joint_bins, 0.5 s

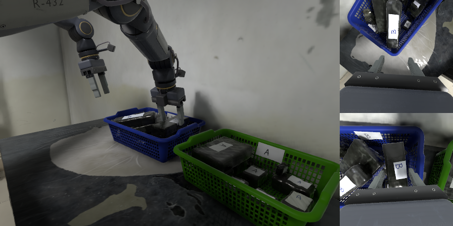R joints -21 81 7 40 -35 55 25, 677 69 118, 27 5 -96, 23 -97 1, 68. L joints 18 32 6 93 -14 44 -55, 523 296 203, 17 -19 -97, -75 -66 0, 67. Torso joints 520. Camera 210 -426 337, 65 71 -28, 74 -67 1

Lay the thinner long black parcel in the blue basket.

126 89 128 166 131 132 133 158 128 128 128 128 128 128 128 155 128
